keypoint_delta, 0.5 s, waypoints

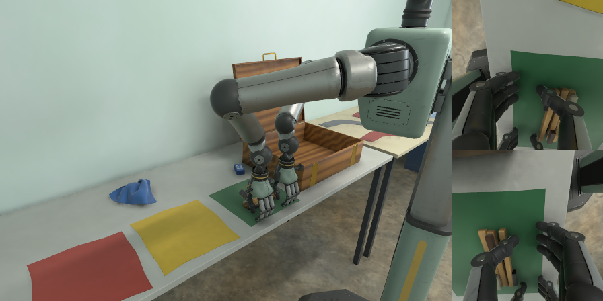R 237 661 1027, 0 100 -1, 64 -1 -77, 29, tips 0 -24 145, 23 22 147, 0 22 147, -23 23 147. L 128 665 935, 1 100 0, -63 1 78, 27, tips 0 23 145, 23 -22 146, 0 -22 146, -23 -22 146. Base. Camera 684, 1 41 91, 100 -2 0

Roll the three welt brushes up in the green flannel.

R501503499502501497496501504t500500500i500500500m500500500r500500500 L500503499497500505503500498t500500500i500500500m500500500r500500500 B500500500
